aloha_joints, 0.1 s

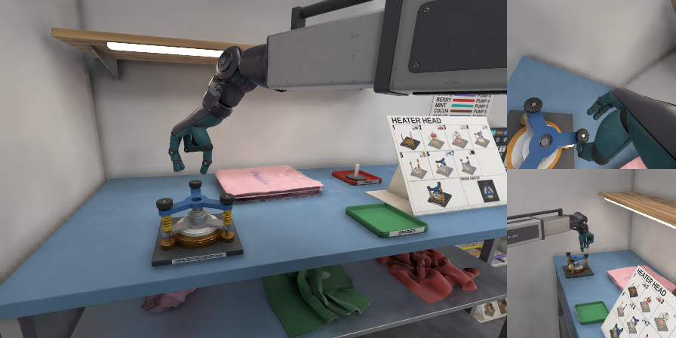R joints -35 90 146 18 -57 -31, 604 465 152, 0 0 -100, 50 87 0, 48, tips 15 16 122, 23 79 123, 6 79 123, -9 32 78, -18 33 69. Torso joints 715. Base. Camera 72 425 291, 95 -18 -26, -18 -98 2
[-0.613, 1.568, 0.146, 0.308, -0.993, -0.533, 0.51, 0.015, 0.016, 0.122, 0.023, 0.079, 0.123, 0.006, 0.079, 0.123, -0.009, 0.032, 0.078, -0.018, 0.033, 0.069, 0.715, 0.000, 0.000, 0.000]

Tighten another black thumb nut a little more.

[-0.579, 1.550, 0.159, 0.416, -1.030, -0.729, 0.51, 0.015, 0.016, 0.122, 0.023, 0.078, 0.123, 0.006, 0.079, 0.123, -0.009, 0.032, 0.077, -0.018, 0.033, 0.071, 0.715, 0.000, 0.000, 0.000]
